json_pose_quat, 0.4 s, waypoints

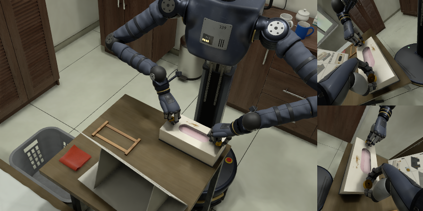R 332 -73 878, -1 1 -100, 49 87 0, 21, tips 13 26 124, 23 63 125, 6 62 125, -11 43 56, -22 42 51. L 359 161 878, 0 1 -100, 4 100 1, 21, tips 17 -28 124, 25 -64 125, 7 -64 125, -10 -43 56, -22 -42 51. Base. Camera 1347 292 1974, -67 -29 -69, -44 90 5
{"right": {"position": [0.332, -0.073, 0.878], "rotation": [0.004, -0.255, -0.967, -0.003], "gripper": 0.021, "thumb": [0.013, 0.026, 0.124], "index": [0.023, 0.063, 0.125], "middle": [0.006, 0.062, 0.125], "ring": [-0.011, 0.043, 0.056], "little": [-0.022, 0.042, 0.051]}, "left": {"position": [0.359, 0.161, 0.878], "rotation": [0.002, 0.020, 1.000, 0.003], "gripper": 0.021, "thumb": [0.017, -0.028, 0.124], "index": [0.025, -0.064, 0.125], "middle": [0.007, -0.064, 0.125], "ring": [-0.010, -0.043, 0.056], "little": [-0.022, -0.042, 0.051]}, "base": [0.000, 0.000, 0.000]}

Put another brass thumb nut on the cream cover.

{"right": {"position": [0.333, -0.073, 0.878], "rotation": [0.001, -0.656, -0.755, 0.003], "gripper": 0.006, "thumb": [0.018, 0.046, 0.118], "index": [0.022, 0.053, 0.122], "middle": [0.006, 0.054, 0.121]}, "left": {"position": [0.361, 0.161, 0.878], "rotation": [-0.002, 0.461, 0.887, -0.002], "gripper": 0.006, "thumb": [0.018, -0.048, 0.118], "index": [0.023, -0.053, 0.122], "middle": [0.006, -0.055, 0.121], "ring": [-0.010, -0.043, 0.055]}}
